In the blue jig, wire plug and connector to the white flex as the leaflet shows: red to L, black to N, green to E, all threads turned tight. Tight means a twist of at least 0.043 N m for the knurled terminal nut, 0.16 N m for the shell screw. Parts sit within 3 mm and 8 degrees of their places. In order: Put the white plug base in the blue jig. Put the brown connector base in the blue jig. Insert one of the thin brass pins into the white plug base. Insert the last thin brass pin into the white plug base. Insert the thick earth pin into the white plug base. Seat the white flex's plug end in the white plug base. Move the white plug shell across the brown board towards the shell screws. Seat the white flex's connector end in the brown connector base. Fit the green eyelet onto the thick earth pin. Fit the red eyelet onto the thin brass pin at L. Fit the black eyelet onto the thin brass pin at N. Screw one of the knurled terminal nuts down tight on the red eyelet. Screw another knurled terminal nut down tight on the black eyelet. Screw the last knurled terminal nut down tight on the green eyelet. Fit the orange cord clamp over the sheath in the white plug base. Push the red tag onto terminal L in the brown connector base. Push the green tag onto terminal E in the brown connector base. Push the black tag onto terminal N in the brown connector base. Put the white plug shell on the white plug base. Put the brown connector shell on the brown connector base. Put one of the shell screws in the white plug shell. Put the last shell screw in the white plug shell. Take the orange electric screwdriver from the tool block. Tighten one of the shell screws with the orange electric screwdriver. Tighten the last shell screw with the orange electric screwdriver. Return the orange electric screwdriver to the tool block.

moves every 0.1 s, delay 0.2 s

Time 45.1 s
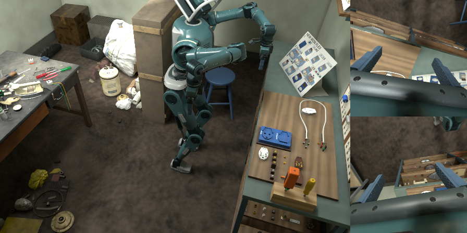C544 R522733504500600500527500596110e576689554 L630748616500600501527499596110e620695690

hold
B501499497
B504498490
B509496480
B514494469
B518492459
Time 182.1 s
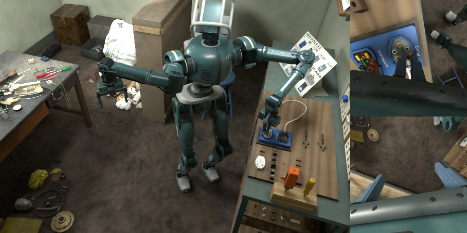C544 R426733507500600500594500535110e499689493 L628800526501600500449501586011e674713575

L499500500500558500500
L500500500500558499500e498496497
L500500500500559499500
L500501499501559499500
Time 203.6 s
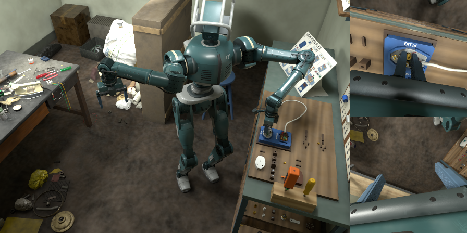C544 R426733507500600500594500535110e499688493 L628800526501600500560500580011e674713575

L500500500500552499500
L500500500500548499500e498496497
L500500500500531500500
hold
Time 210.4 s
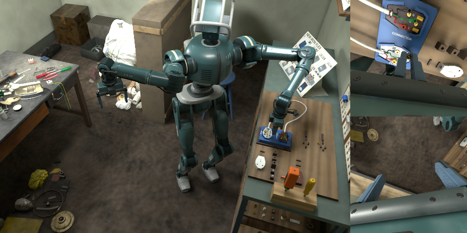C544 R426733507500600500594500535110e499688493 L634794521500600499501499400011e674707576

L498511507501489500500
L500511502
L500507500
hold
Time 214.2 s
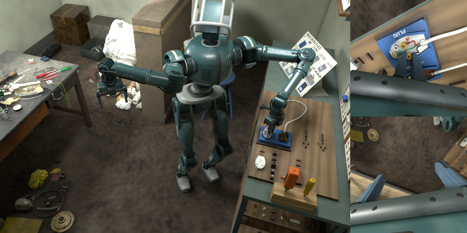C544 R426733507500600500594500535110e499688493 L634800523500600500593500537011e675712577

L500500500500535499500
hold
L500500500500502500500
hold
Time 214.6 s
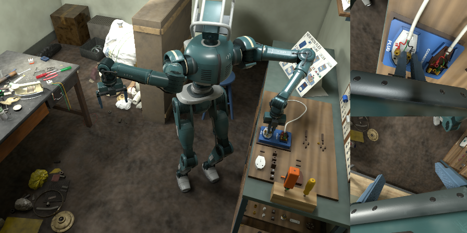C544 R426733507500600500594500535110e499688493 L634800523500600500597500475011e675712577

hold
L500500500500500500510
L500500500500500500505
hold
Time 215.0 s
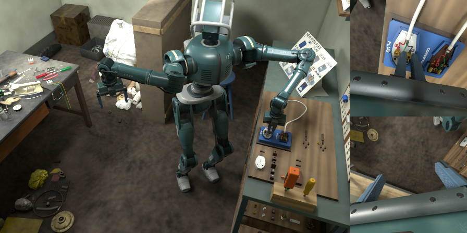C544 R426733507500600500594500535110e499688493 L634800523500600500597500474015e675712577

hold
L500499500500496500500
L500498500500476500500e500497500
L500496501500453500500
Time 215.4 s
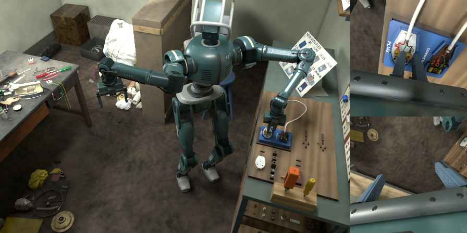C544 R426733507500600500594500535110e499688493 L634800523500600500597500475016e675712577

L500497501500442501500
L500499500499439501500e500501501
L500500500500438501500
L500500499500439501500
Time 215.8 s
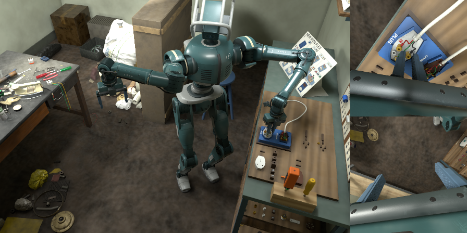C544 R426733507500600500594500535110e499688493 L634799524500600500592500540016e675712578

L501500500500439501500e500501500
L501500500499439500500
L500500500499440500500
L499500500500440501500
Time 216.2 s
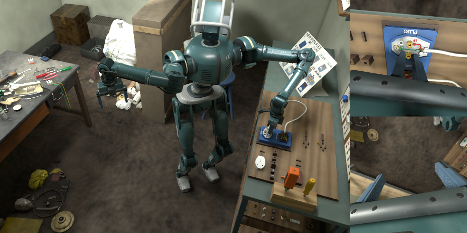C544 R426733507500600500594500535110e499688493 L634799524500600500515500599016e675712578

L500500500500439501500e500501500
L500500500500439501500
L500500500499439501500
L500500500499439500500e500501500
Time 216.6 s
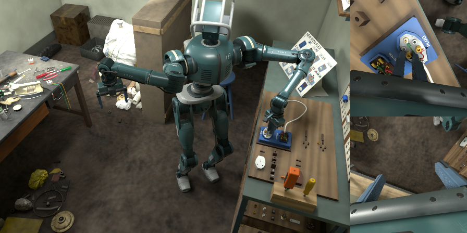C544 R426733507500600500594500535110e499688493 L634799524500600500441500581016e676714578

L500500500500439500500
L500500500500439501500
L500501500500439501500e500502500
L500500500499439501500
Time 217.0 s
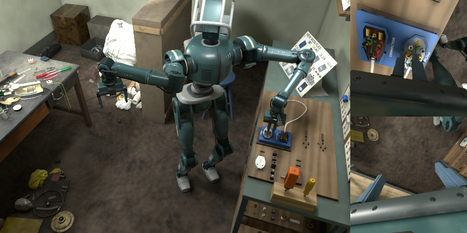C544 R426733507500600500594500535110e499688493 L634799524500600500400500506016e676715579

L500500500499439500500
L500500500500439500500e500503500
L500502500500440501500
L500503500500439501500e500503500
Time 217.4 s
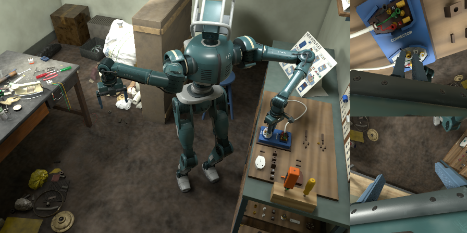C544 R426733507500600500594500535110e499688493 L634799524501600500433500426016e676716579

L500503500500439501500
L500501500500443501500
L500500500500464500500e501500501
L500500500500486500492
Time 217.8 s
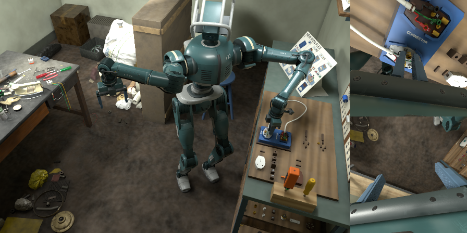C544 R426733507500600500594500535110e499689493 L634800523500600500514500401016e676717579

hold
hold
hold
L500501501500505500500
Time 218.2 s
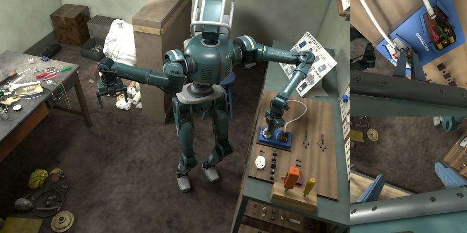C544 R426733507500600500594500535110e499688493 L634800523500600500536500407011e676717579

L500501501500525500500
L500501501500547499500
L500501500500558499500e499495498
L500501500501560499500
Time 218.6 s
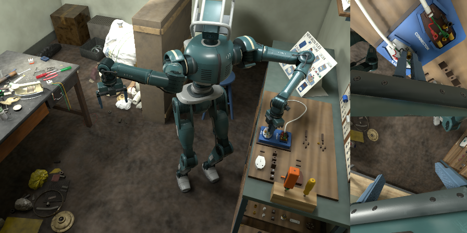C544 R426733507500600500594500535110e499688493 L634800523500600500512500401011e676717579

L500501500501561499500
L500501500500561499500
L500501500500561500500e500496500
L500501500500561500500
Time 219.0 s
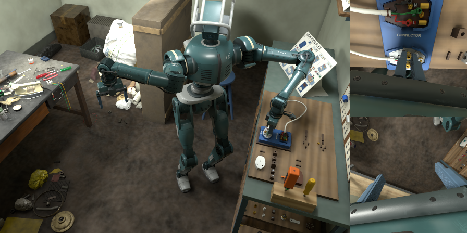C544 R426733507500600500594500535110e499688493 L634800524501600500431501427011e676716578

L500501500501561499500
L500501500500561499500
L500501500500561499500e500496500
L500501500500561499500
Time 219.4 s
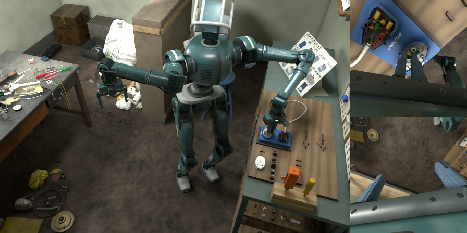C544 R426733507500600500594500535110e499688493 L634800524501600500400501508011e676715578

L500501500501561499500
L500501500501561499500e500496499
L500501500500561500500
L500501500500560500500
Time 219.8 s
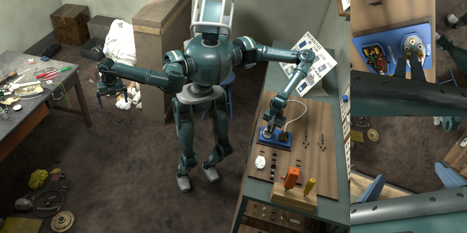C544 R426733507500600500594500535110e499688493 L634800524501600500444500583011e675713578

L500501500501560499500
L500501500501561499500e500496499
L500501500500561499500
L500501500500561499500
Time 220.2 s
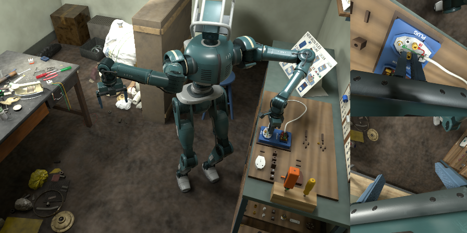C544 R426733507500600500594500535110e499688493 L634800524501600500528500596011e675713577

L500501500501561499500e499497498
L500501500501561499500
L500500500501561500500
L500500500500557500500e499497499
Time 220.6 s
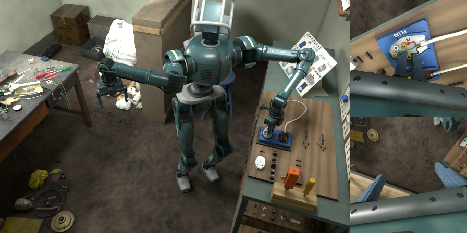C544 R426733507500600500594500535110e499689493 L634800524501600500592499538011e675712577

L500500500500536500500
L500500500500514499500
hold
hold
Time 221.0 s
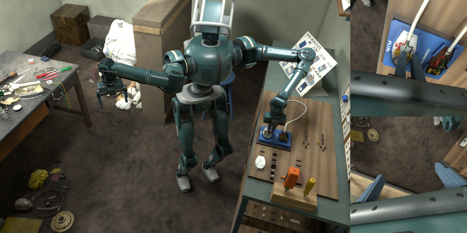C544 R426733507500600500594500535110e499689493 L634800524500600500596500474011e675711577

L500500500500499500510
L500500500500500500505
L500500500500500500500
hold
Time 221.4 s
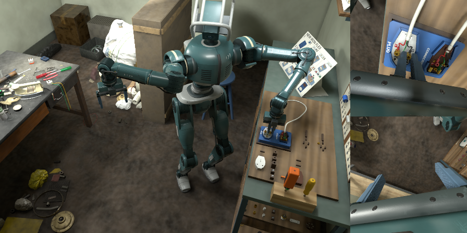C544 R426733507500600500594500535110e499689493 L634800524500600500597500474015e675711577

L500499499500486500500
L500497500500463501500
L500497500499446501500
L500499500499440501500e501501502
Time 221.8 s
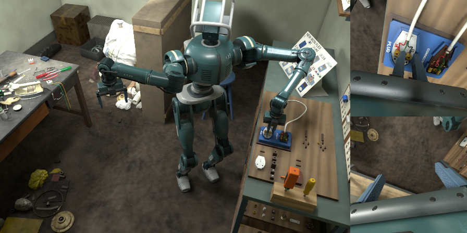C544 R426733507500600500594500535110e499689493 L634800523501600500599500488016e675711577

L499499499500439501500
L500500500500439501500
L500500500500439500500e501501501
L501500500500439501500
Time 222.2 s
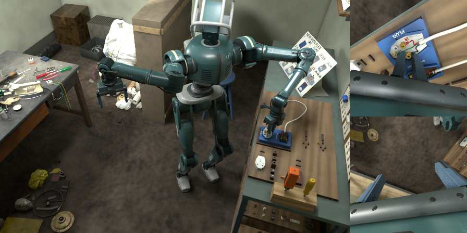C544 R426733507500600500594500535110e499688493 L634799523500600500573500568016e675712578

L500500500500440501500e500500500
L500500500499439501500
L500500500499440500500
L500500500500439501500e500501500
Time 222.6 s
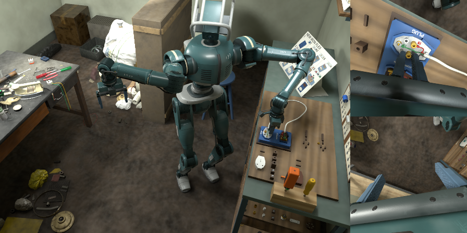C544 R426733507500600500594500535110e499688493 L634799524500600500493500600016e675713578

L500501500500439501500
L500500500500439500500
L500500501500439500500
L500500500499439501500e500501501
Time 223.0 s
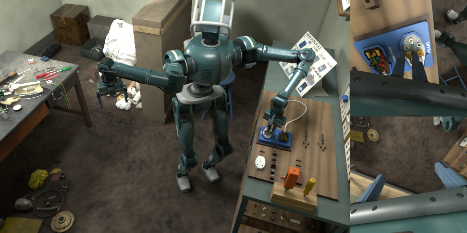C544 R426733507500600500594500535110e499688493 L634799523500600500418500557016e676714578

L500500500499440501500
L500500500500439501500
L499499500500439501500e500500500
L500500500500439500500
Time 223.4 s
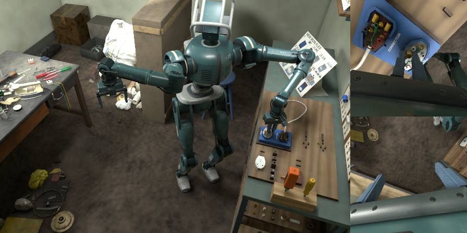C544 R426733507500600500594500535110e499689493 L634799524500600500404500473016e676715579

L500501500500439500500
L500504500500439501500
L500504500499439501500e500503500
L501502500499440500500e500501500
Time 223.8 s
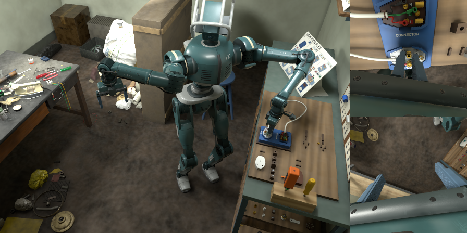C544 R426733507500600500594500535110e499689493 L634799524500600500461500408016e676716579

L500500500500453500500
L500500500500476501500
L500500500500493500492
hold
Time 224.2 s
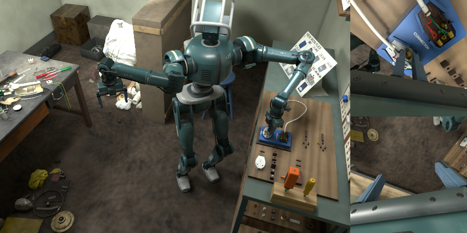C544 R426733507500600500594500535110e499689493 L634800524501600500534500406016e676717579

hold
hold
L500500500500514500500
L500500500500537500500
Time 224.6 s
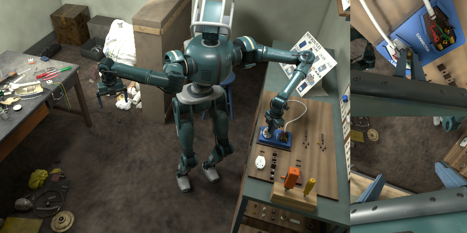C544 R426733507500600500594500535110e499689493 L634800524501600500536500407011e676717579

L500500500501554500500e499497498
L499500500501560499500
L499500500500561499500
L500500500500561499500e500497500
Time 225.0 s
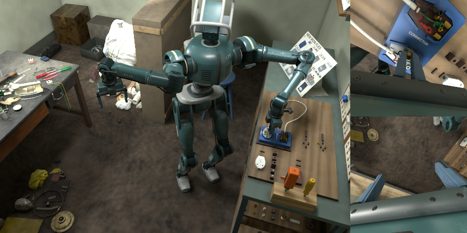C544 R426733507500600500594500535110e499688493 L634800524500600500480500402011e676716578

L500500500500561500500
L500500500501561499500e499497498
L500500500501560499500
L500500500500561499500e499495498
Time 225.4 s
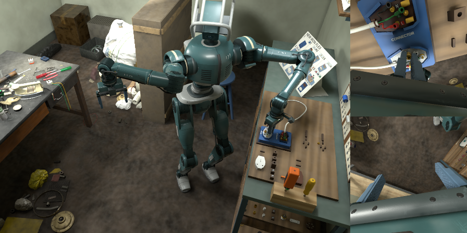C544 R426733507500600500594500535110e499689493 L634800523500600500411500454011e676715578

L500500500500561500500
L500500500500561499500
L500500500500560499500
L500500500500561499500e500496500
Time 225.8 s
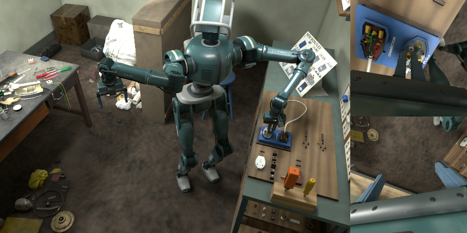C544 R426733507500600500594500535110e499688493 L634800523500600500413500550011e675714578

L501500500501561499500
L501500500501561499500
L500500500500560499500
L500500500500560500500e499496499
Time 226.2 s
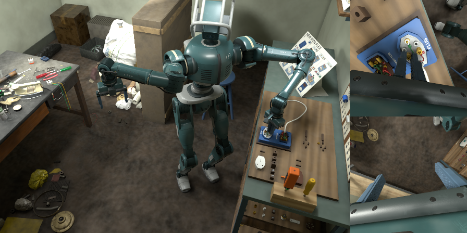C544 R426733507500600500594500535110e499688493 L634800524501600500474500597011e675713577

L500500500500561499500
L501499500500561499500
L500499500501561499500
L500500500501561499500e499496498
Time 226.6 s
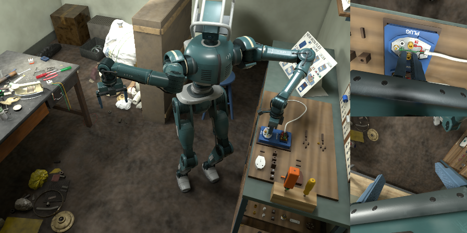C544 R426733507500600500594500535110e499689493 L634800524500600500558500581011e675712577

L500500500500561499500
L500500500500561499500
L500500500500547499500
L500500500500524500500
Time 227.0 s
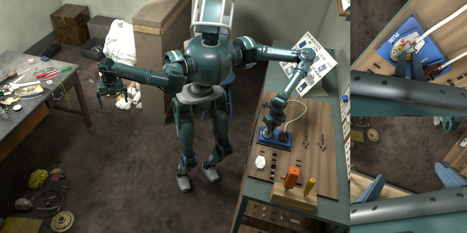C544 R426733507500600500594500535110e499689493 L634800524500600500600500506011e675711577

L500500500500507500500
hold
hold
L500500500500500500510
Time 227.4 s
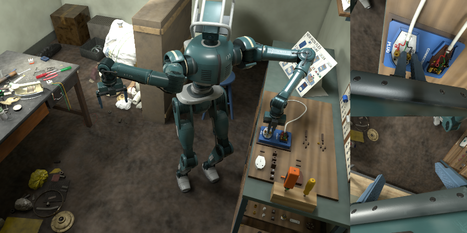C544 R426733507500600500594500535110e499689493 L634800524500600500596500474011e675711577

L500500500500500500505
hold
hold
L500499500500486500500e498497497
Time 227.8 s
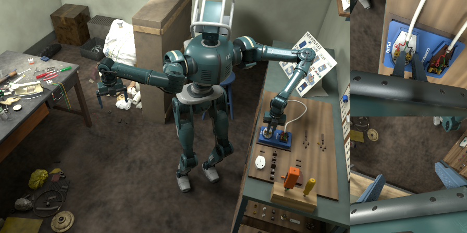C544 R426733507500600500594500535110e499689493 L634800524500600500596500474016e675711577

L500497500500463500500
L500496499500446501500
L500498500500440501500
L499499499499439501500e500500500
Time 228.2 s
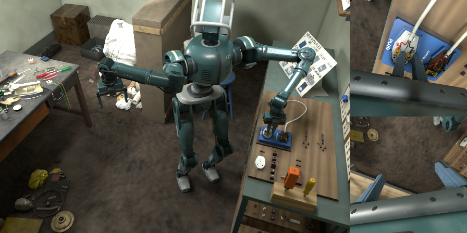C544 R426733507500600500594500535110e499689493 L634799524501600500600499508016e675711577

L500500500500439501500
L500500500500439501500
L500501500500439500500e501501501
L500500500499439500500
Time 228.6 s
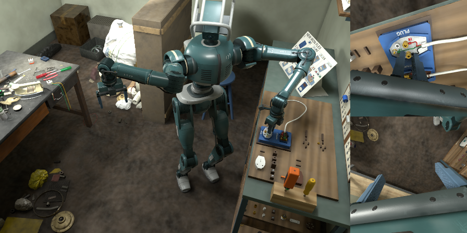C544 R426733507500600500594500535110e499688493 L634799524500600500556500583016e675712577

L500499500499439501500
L500500500500439501500e501501501
L500501500500439501500
L500500500500439500500
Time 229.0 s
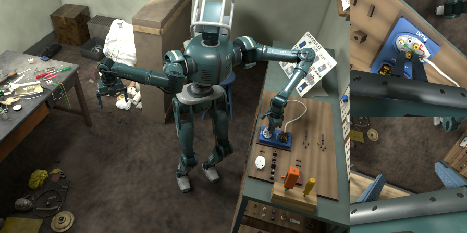C544 R426733507500600500594500535110e499688493 L634799524500600500471500596016e675713578

L500500500500439500500e500502500
L500500500499439501500
L500500500499439501500e500501501
L500500501500439501500
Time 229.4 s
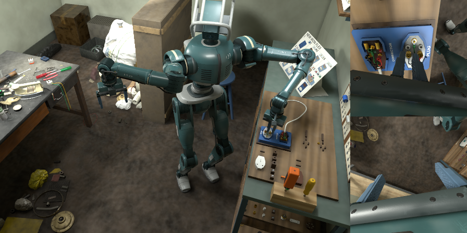C544 R426733507500600500594500535110e499689493 L634799523501600500407500538016e676714578

L500500500500439500500
L500500500500439500500e501501501
L500500499499439501500
L500501500499439501500e499501499
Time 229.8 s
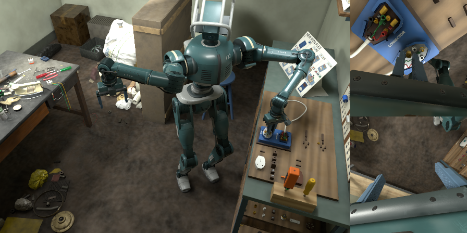C544 R426733507500600500594500535110e499688493 L634799524500600500412501452016e676714578

L500503500500439501500
L500503500500440501500
L500502500500439500500e500502499
L500501500500452500500
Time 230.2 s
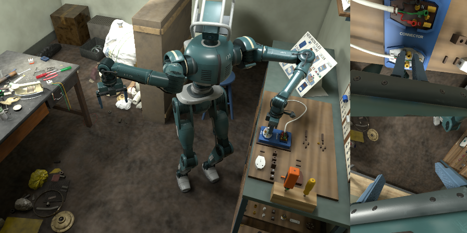C544 R426733507500600500594500535110e499689493 L634800524500600500482500402016e676716579

L500500500500476500500
L500500500500494500492
hold
hold
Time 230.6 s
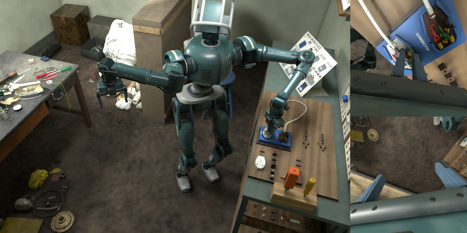C544 R426733507500600500594500535110e499688493 L634800524501600500536500407016e676716578

hold
hold
hold
L500500500500524500500
L500500500500549500500
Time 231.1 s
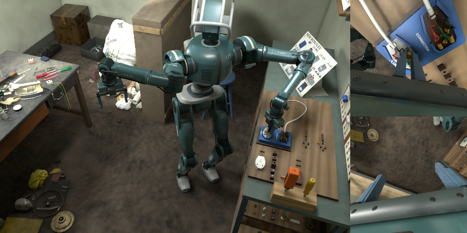C544 R426733507500600500594500535110e499688493 L634800524501600500535500406011e676716578

L500500500500560500500e499497499
L500500500500560499500
L500500500500560499500
L500500500501561499500e500497499
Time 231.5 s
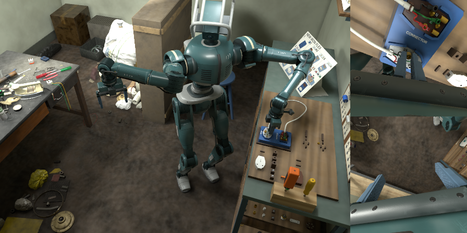C544 R426733507500600500594500535110e499689493 L634800524500600500469500405011e676715578

L500500500501561499500
L500500500500561499500
L500500500500561499500e500496500
L500500500500560499500
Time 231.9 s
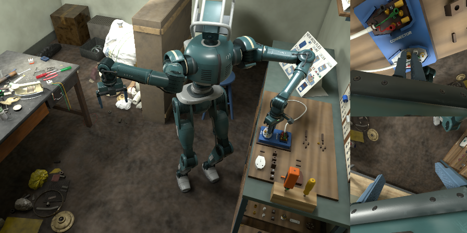C544 R426733507500600500594500535110e499688493 L634800523500600500407500464011e676715578

L500500500500560499500
L500500500500561499500e500497500
L501500500501561499500
L501500500501561499500
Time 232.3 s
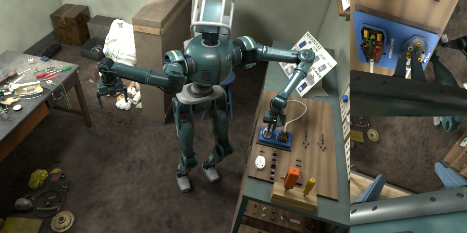C544 R426733507500600500594500535110e499688493 L634800524500600500413500549011e675713578

L500500500500561499500e500497500
L500500500500561500500
L500500500501561499500
L500500500500495500500e500500500
